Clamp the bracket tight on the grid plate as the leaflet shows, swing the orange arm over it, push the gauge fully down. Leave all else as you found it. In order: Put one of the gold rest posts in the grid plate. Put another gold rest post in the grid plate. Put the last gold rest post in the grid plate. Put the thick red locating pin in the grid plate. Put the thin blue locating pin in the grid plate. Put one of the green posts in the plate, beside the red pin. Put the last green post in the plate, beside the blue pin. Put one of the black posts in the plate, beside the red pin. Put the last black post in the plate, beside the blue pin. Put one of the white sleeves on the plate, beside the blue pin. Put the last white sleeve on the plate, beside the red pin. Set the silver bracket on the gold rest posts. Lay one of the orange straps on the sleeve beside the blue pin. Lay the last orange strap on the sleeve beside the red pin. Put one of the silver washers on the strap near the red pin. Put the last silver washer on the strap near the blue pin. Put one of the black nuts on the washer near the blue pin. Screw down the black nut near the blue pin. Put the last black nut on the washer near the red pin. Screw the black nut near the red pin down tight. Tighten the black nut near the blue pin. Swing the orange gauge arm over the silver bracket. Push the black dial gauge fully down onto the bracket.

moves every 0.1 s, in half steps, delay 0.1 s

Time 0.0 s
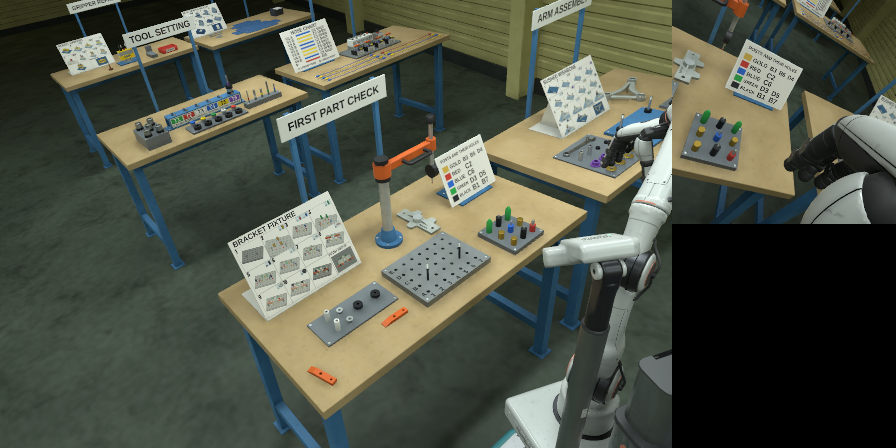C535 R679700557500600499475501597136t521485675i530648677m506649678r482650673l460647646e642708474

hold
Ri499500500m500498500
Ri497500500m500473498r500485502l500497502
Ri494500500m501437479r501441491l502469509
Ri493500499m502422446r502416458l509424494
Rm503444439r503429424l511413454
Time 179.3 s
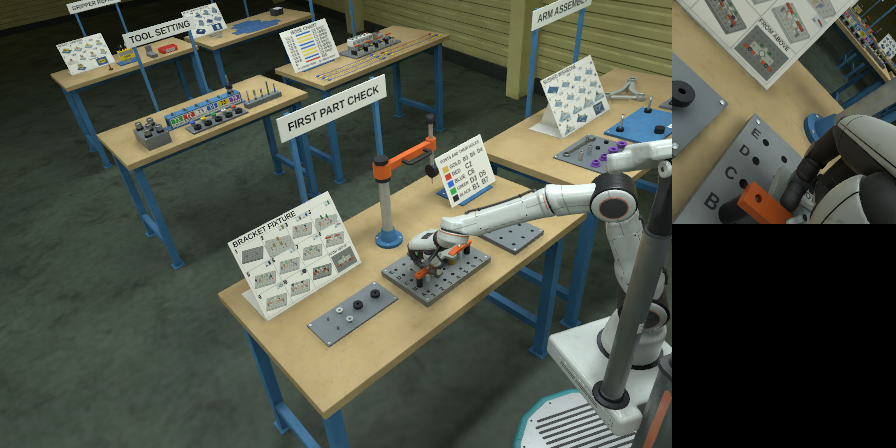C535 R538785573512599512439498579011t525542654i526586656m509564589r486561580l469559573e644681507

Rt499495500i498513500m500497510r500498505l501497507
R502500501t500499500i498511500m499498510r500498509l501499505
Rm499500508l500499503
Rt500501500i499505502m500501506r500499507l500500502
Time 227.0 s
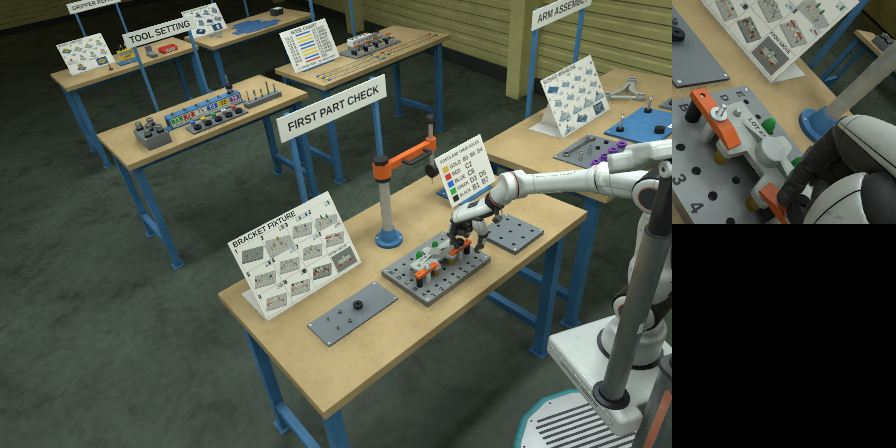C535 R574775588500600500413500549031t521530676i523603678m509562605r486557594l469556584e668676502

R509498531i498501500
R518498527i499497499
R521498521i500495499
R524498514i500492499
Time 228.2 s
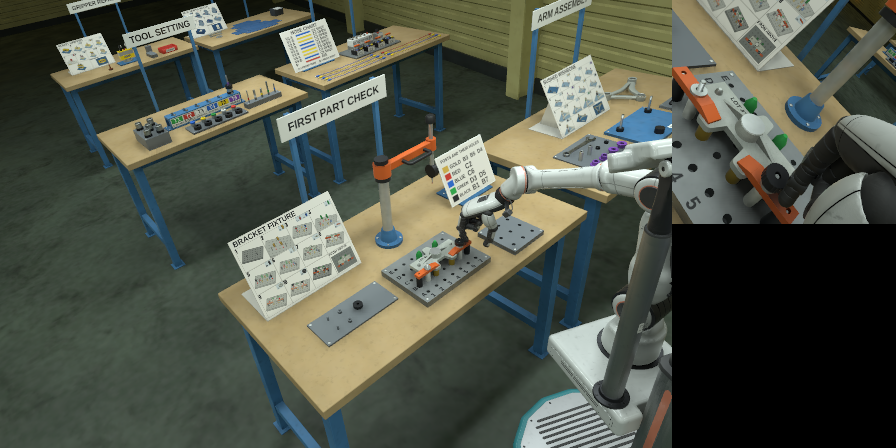C535 R584775593500600501414499550028t521530676i521598677m509561605r486557594l469556584e671676499

R485500471i501502501
R480502477i500505501
R476502481i500507501
R474502490i499509501
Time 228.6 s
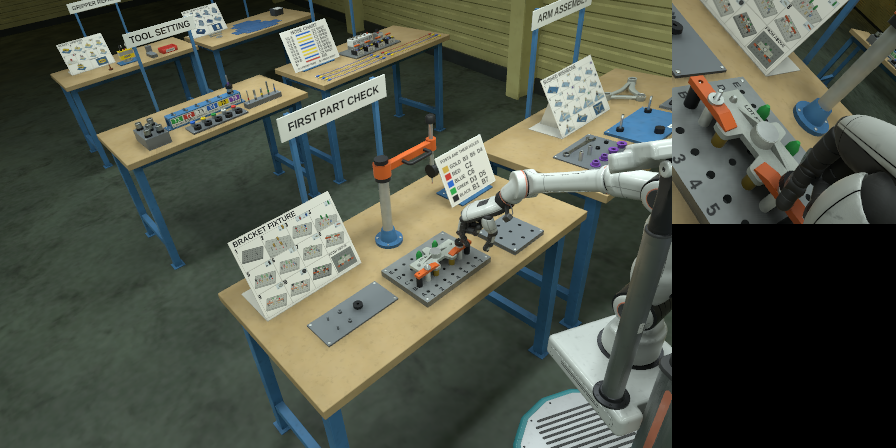C535 R581775587500600501413499550027t521530676i522595677m509561605r486557594l469556584e672676498

R472500498i499510502
R476500508i499510502
R478500518i498511502
R475500524i498509501
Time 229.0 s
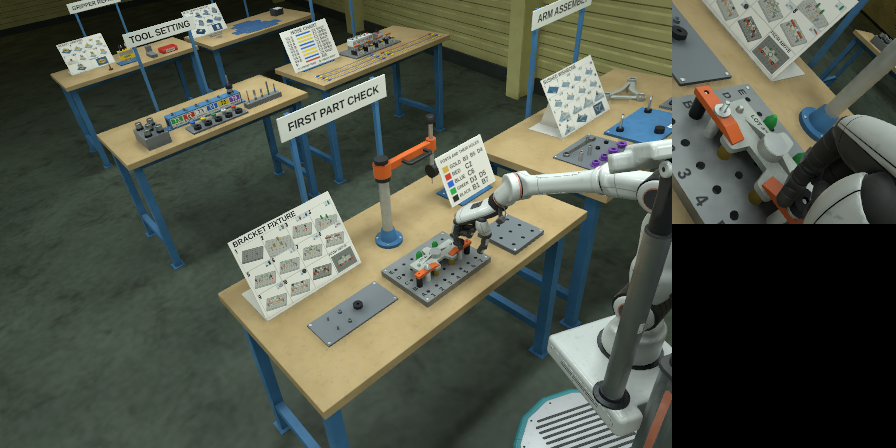C535 R576775587500600500413500550029t521530676i523599678m509562605r486557594l469556584e669676501

R473496529i497510501
R485484522i498507500
R496470507i500498499
R501458498i500495499
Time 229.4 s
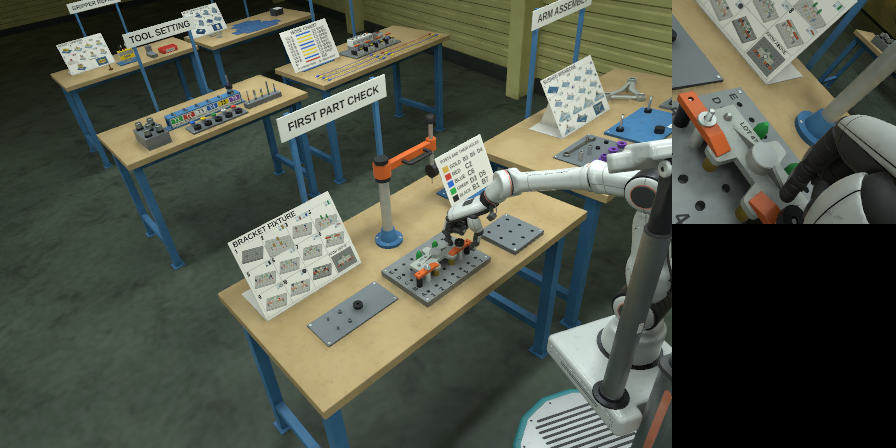C535 R571773592500600500413500550034t521530676i521609679m509562605r486557594l469556584e666677504

R502458496i500495499
R503472499i500497500
hold
hold
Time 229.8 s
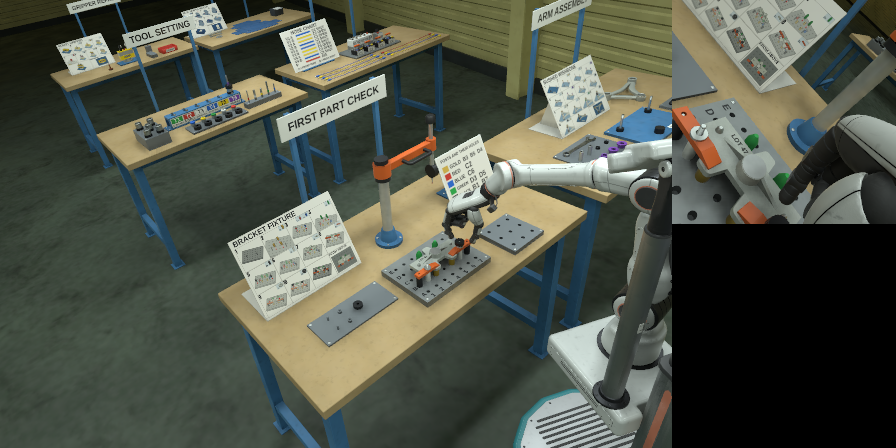C535 R571766591500600501413500550032t521530676i521605678m509562605r486557594l469556584e668676502

hold
R494480495t500501501i500497500
R480464490t500503500i500495499r500500499l501500500
R451472478t500501500i500498500r500500499
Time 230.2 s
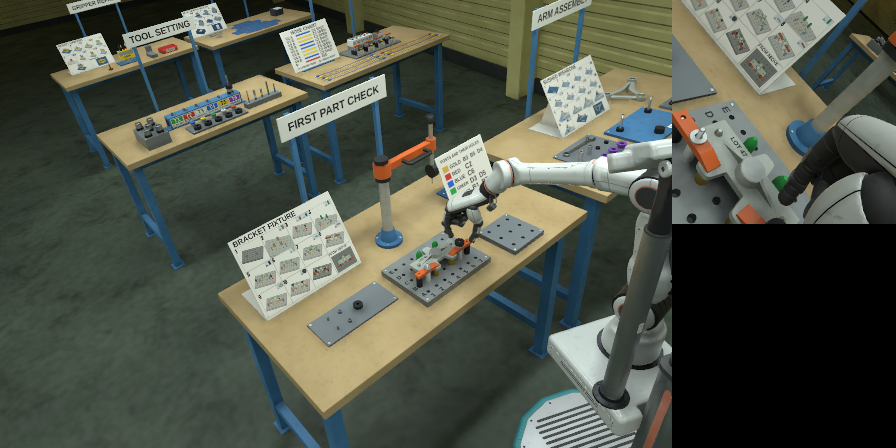C535 R569763591500600500413500550029t521531677i521602678m509562605r486557594l469556584e667676502

R425498466r499500500
R408512460r500500501
R408514460501500503500
R407516457
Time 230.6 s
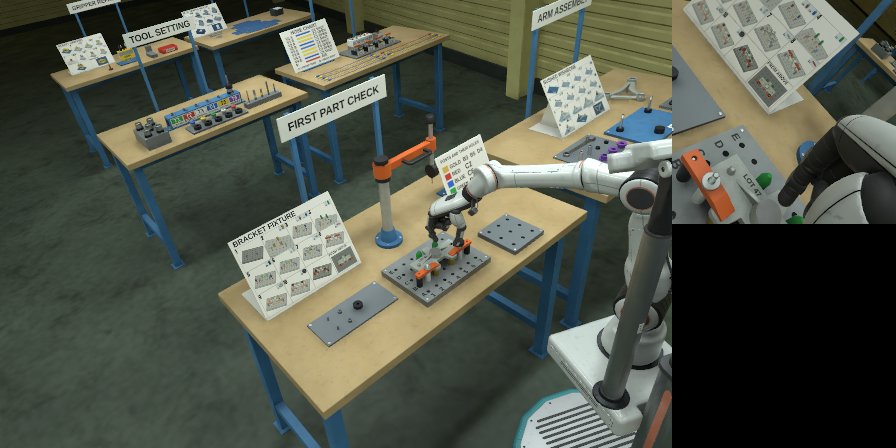C535 R551764583500600500413500550029t521531677i521602678m509562605r486557594l470556584e660677506

R409516458
R407516459
R410516461
R408516460500500504500
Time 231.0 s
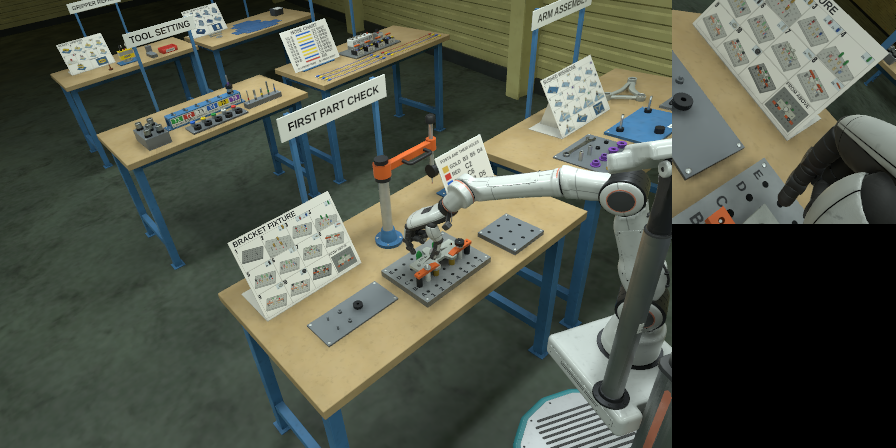C535 R533768575501600501413500550029t521531677i521602678m509562605r486557594l470556584e652680509

R409516458
R409514458
R408514460502498505500
R408516460
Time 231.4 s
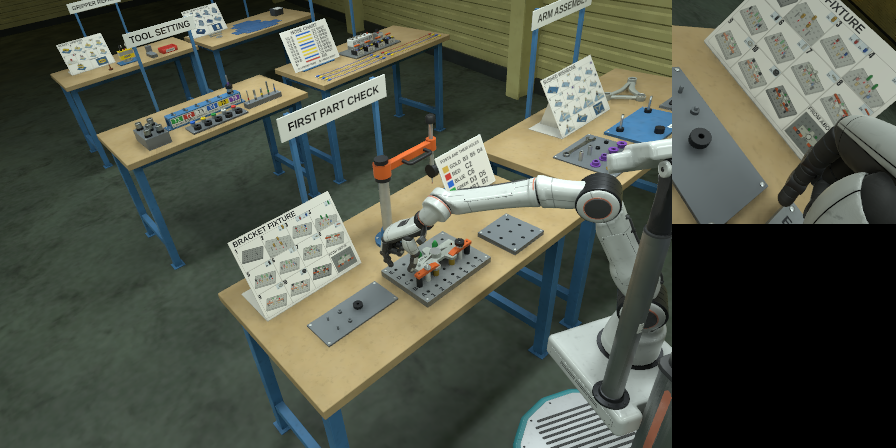C535 R513771567500600501413500550029t521531677i521602678m509562605r486557594l470556584e639684512

R408518460
R408516460
R409516458
R411522459
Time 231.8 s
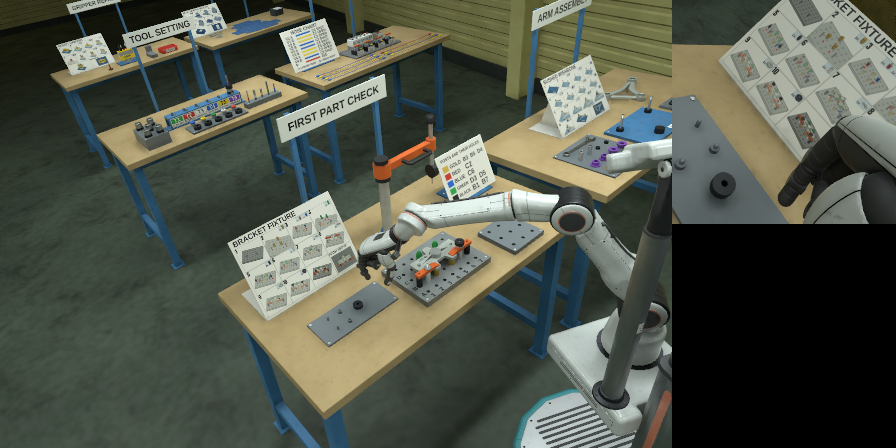C535 R493775558499600501413499549029t521531677i521602678m509562605r486557594l470556584e624693513

R419530465
R444542477
R473548487500500504500
R493542496
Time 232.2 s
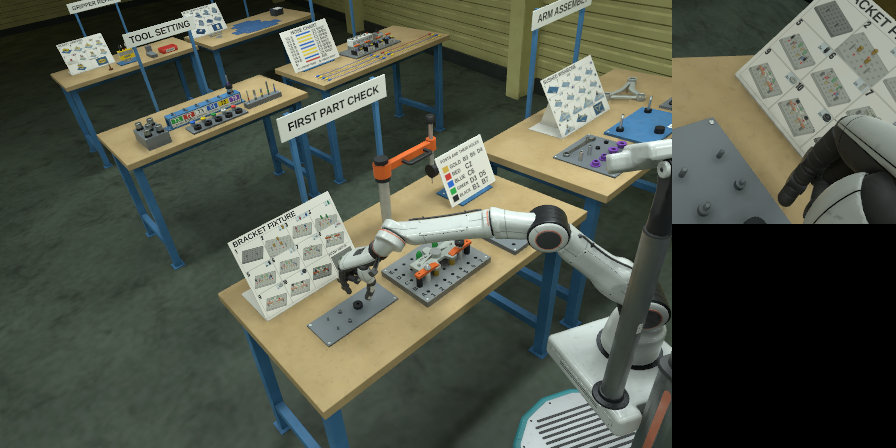C535 R478783552499600501413499549029t521531677i521602678m509562605r486557594l470556584e610705513

R500528500
R502512501501500503500
hold
R503498499
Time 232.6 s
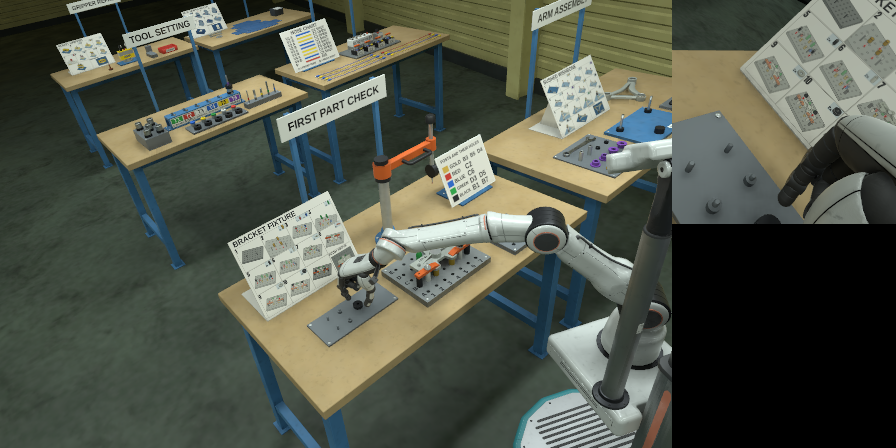C535 R477789551497600501413497549029t521531677i521602678m509562605r486557594l470556584e609706513

hold
hold
hold
R504502502
R503506504
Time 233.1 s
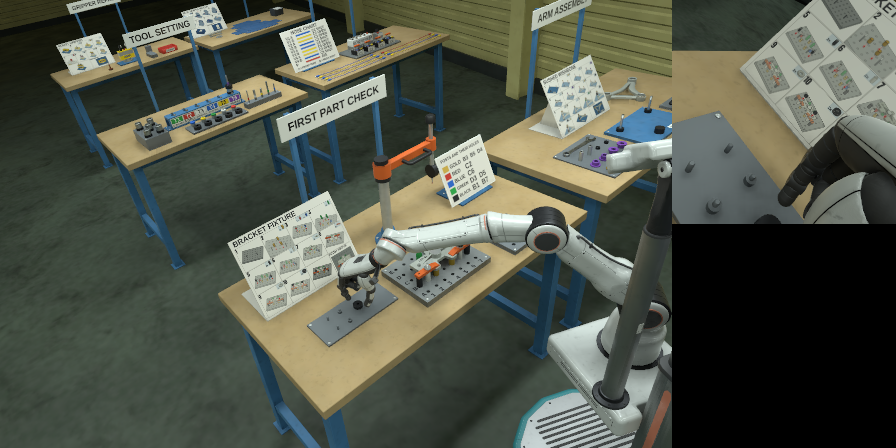C535 R477789551497600501413497549029t521531677i521602678m509562605r486557594l470556584e609706513

R500514504502502501500
R501516503
R503516499
R503510499
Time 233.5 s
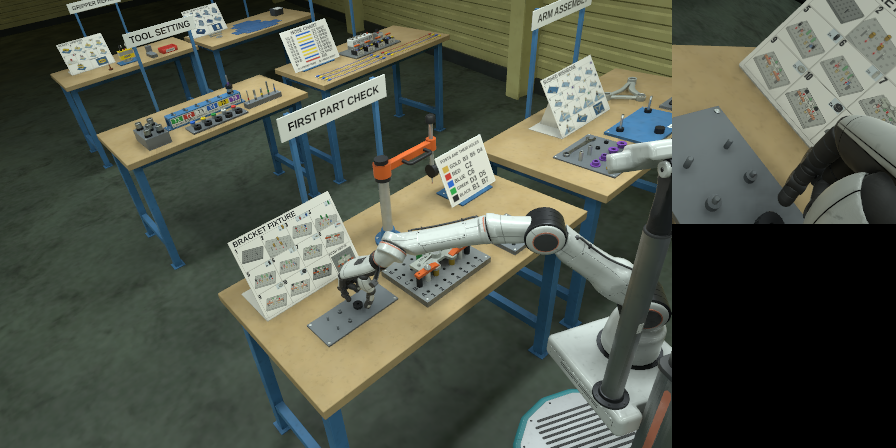C535 R477792552497600502413497550029t521531677i521602678m509562605r486557594l470556584e608706513

R503506499
R501502498
hold
R503498499
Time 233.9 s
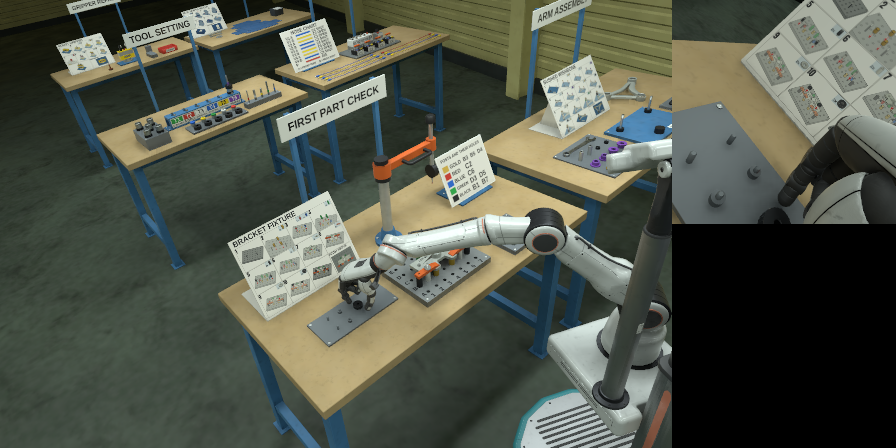C535 R477794552497600502413496550029t521531677i521602678m509562605r486557594l470556584e608707513

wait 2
Rt500503500i500496500
Rt500505500i500494500
Ri500494500
Rt500504500i500494499
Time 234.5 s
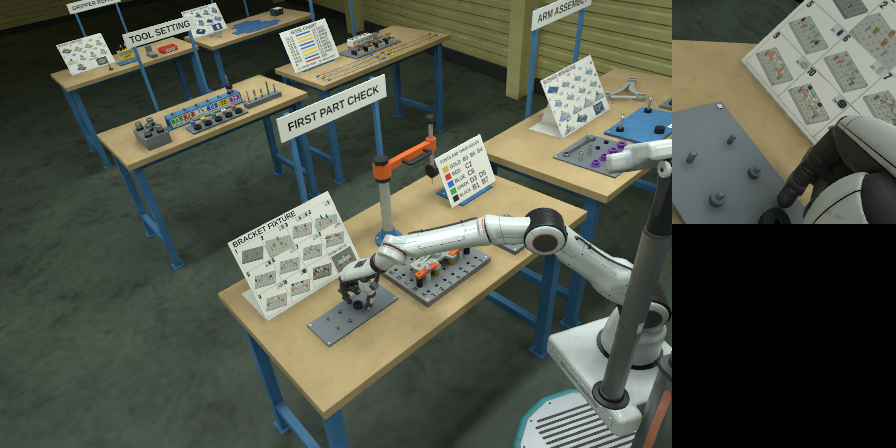C535 R477794552497600502413496550025t521534676i521600678m509562605r486557594l470556584e608707513

Rt500504500i500493499
Ri500494500
Rt500504500
Rt500504500i500501500
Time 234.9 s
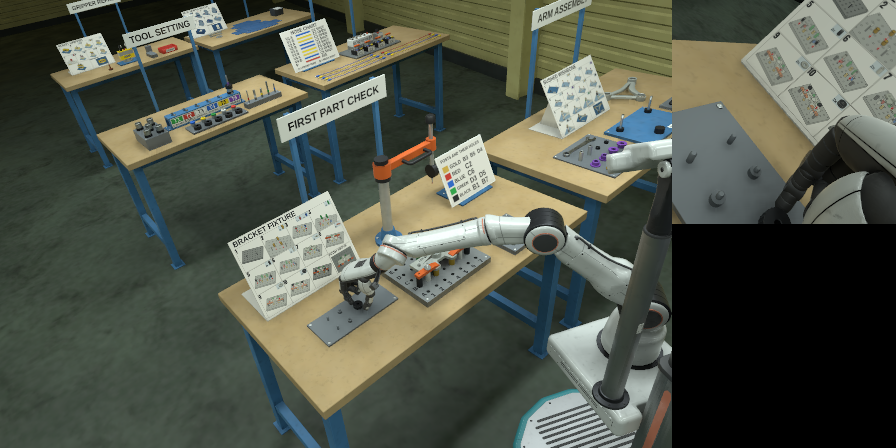C535 R477794552497600502413496550017t521538677i522593678m509562605r486557594l470556584e608707513

Rt500504500
Rt500503499i500494499r500500499
Rt500508498i501486497m500500496r500500496l500500497
Rt501514496i502480495l501500496
Rt502516496i503482495m500500495r500500496
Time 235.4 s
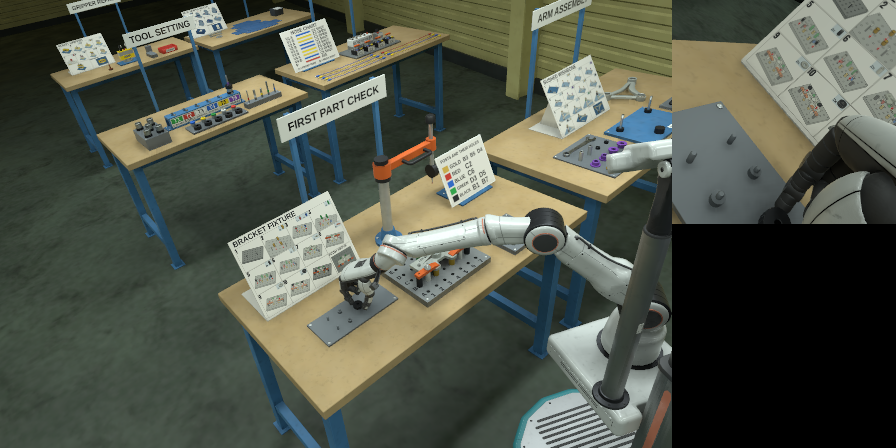C535 R477794552497600502413496550014t521541676i522591678m509562604r486557593l470556584e608707513

Rt502518495i503483495m500500495r500500496l501501496
Rr500500496
Rm500500496r500500496l501501497
Ri502483495m500500496r500501496l500501497
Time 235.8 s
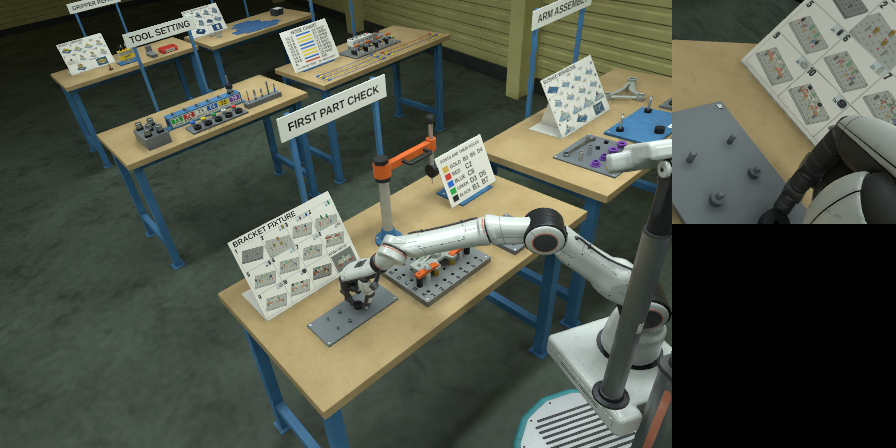C535 R477794552497600502413496550013t522541676i522589678m509562598r486557588l470557578e608707513

R503494499
R508474502m500500496r499501496l500501497
R522454506m500500496r499501496l500501497
R552446516
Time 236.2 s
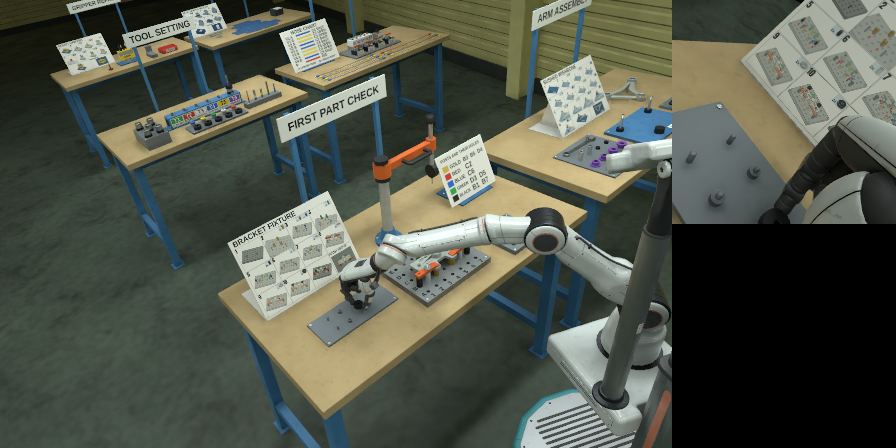C535 R478791553497600502413496550013t522541676i522589678m509562593r486558583l470558575e610704513

R583452527m500501497r500502498l500501498
R598458532
R600464533
R598466532m500501500r499502499
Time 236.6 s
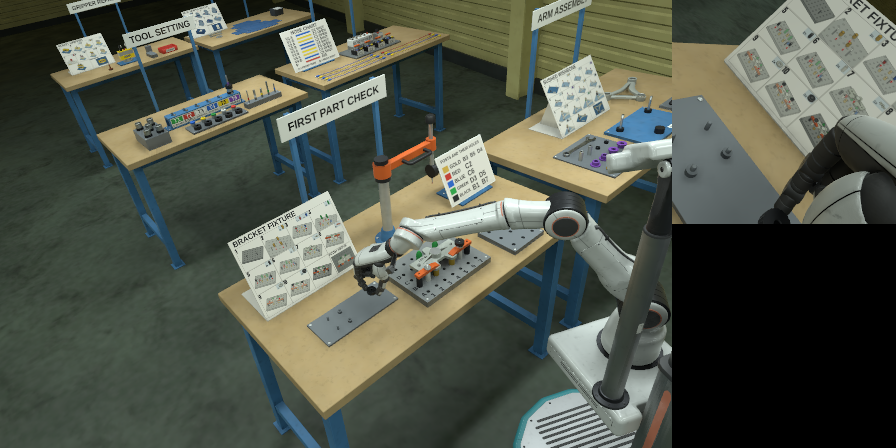C535 R495781558496600503413495550014t522541676i522589678m509563589r486559580l469559572e626691512

R600466533
R601464531
R601464531
R601464534
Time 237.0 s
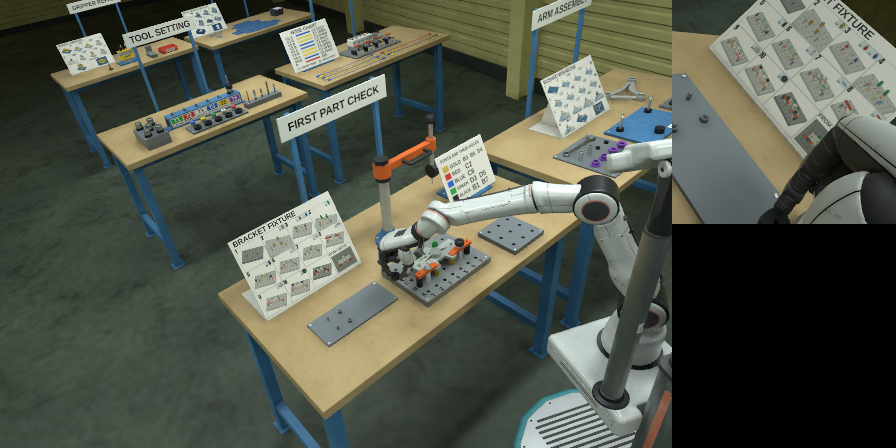C535 R516774565495600503413495550014t522541676i522589678m510564589r485561579l469559572e643682510

R598468532
R581474526
R564480520
R540492513
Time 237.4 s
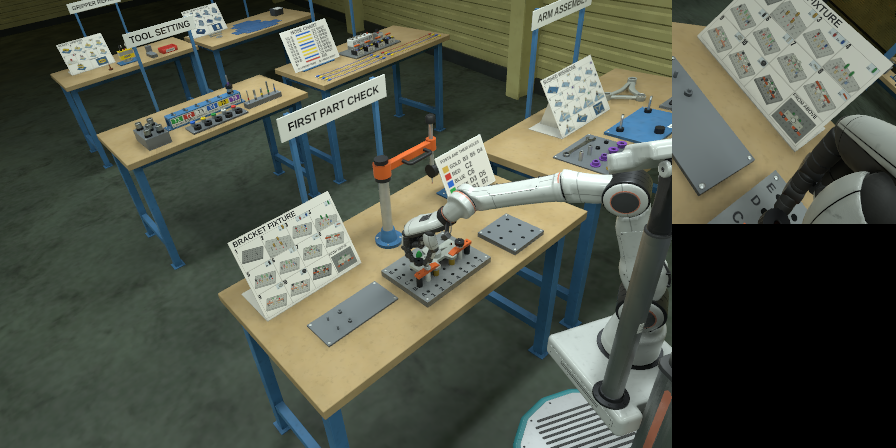C535 R533769571495600502414495550014t522541676i522589678m510564589r485561579l469559572e654679507

R525500508
R512504503
R504502500
hold
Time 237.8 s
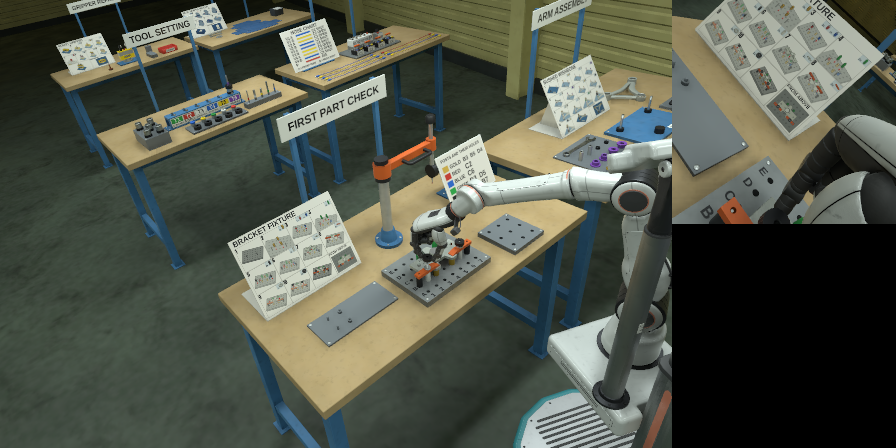C535 R539769573496600502413496550014t522541676i522589678m510564589r485561579l469559572e657678506

hold
hold
hold
R500502500
R500504500
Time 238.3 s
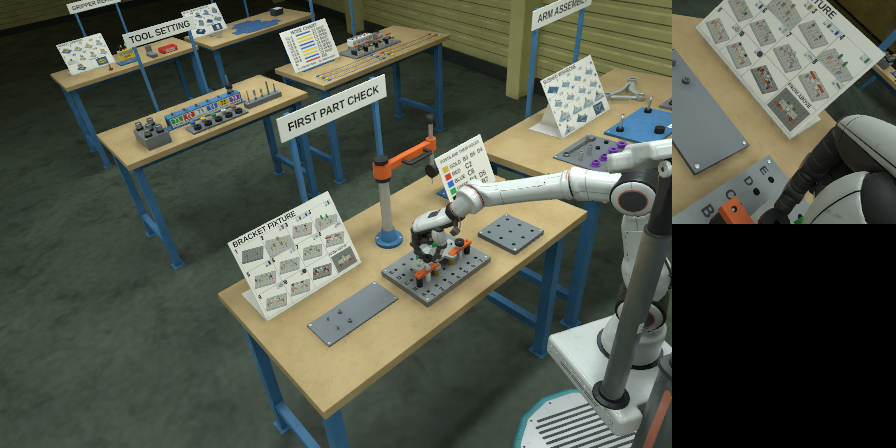C535 R539769573497600502413496550014t522541676i522589678m510564589r485561579l469559572e657678506

R500504500
R500502500t500517496
R503504499
R503506499
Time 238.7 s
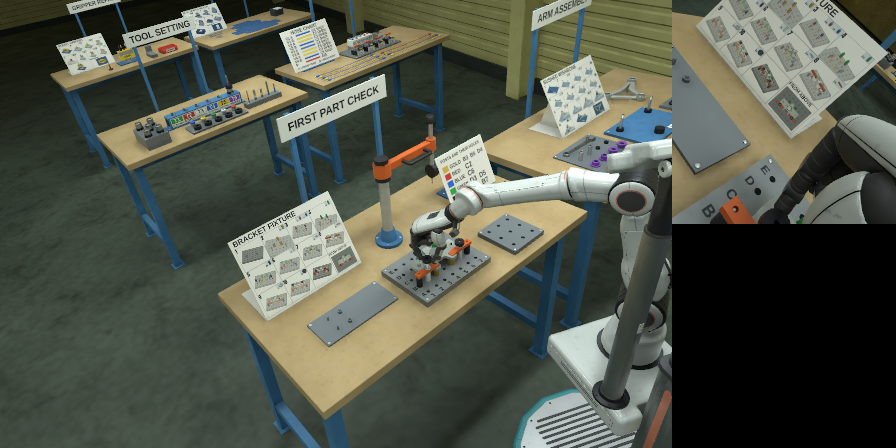C535 R538770573497600502413496550014t521541676i522589678m510564589r485561579l469559572e656678507

R503506499
R503508499
R503510499
R502510501
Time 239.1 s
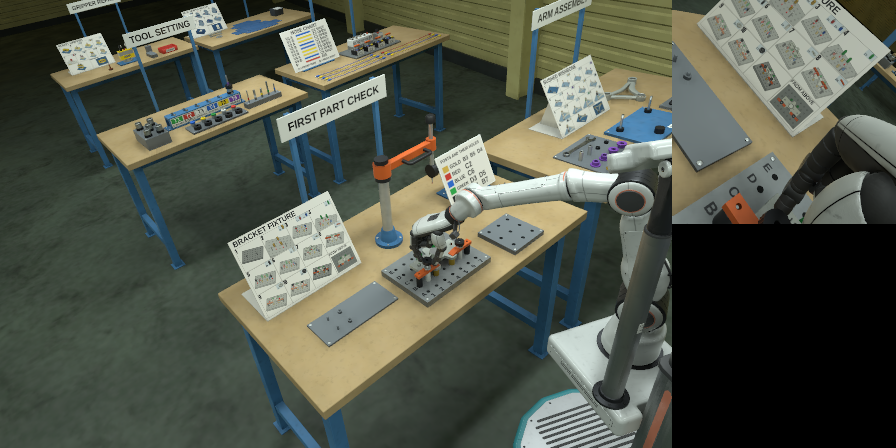C535 R539773573497600502413496550014t521541677i522589678m510564589r485561579l469559572e656678507

R502508501
R503504499
R503498499
R502498501
hold
